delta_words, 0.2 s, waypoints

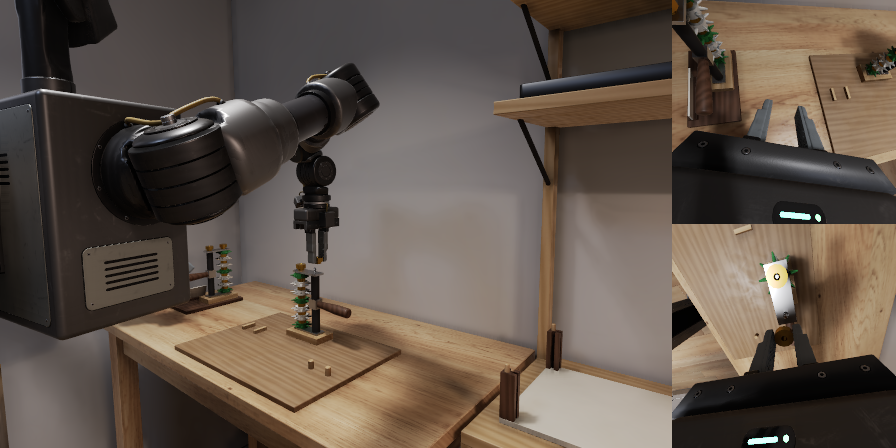R -48 193 1031, -1 100 0, 68 0 74, 25. L -430 249 1218, 63 71 33, 47 0 -88, 33. Base. Camera 418, 0 11 99, 100 2 0

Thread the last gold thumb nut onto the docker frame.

R right 2 down 6 away 4 tipright 1 close 9 L right 1 near 2 tipaway 0 open 1 B500500500
